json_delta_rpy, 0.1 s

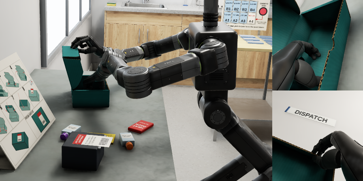R 602 -76 1068, 84 49 -21, 22 4 97, 0, tips 16 43 124, 25 55 125, 6 56 126, -10 43 56, -22 42 51. L 500 5 867, 0 0 -100, -79 61 0, 52, tips 15 -14 125, 24 -81 125, 6 -81 125, -10 -40 66, -21 -39 60. Base. Camera 332 1827 1490, -1 -95 -30, -100 -1 4

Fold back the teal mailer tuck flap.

{"left": {"grip": 0.53}}
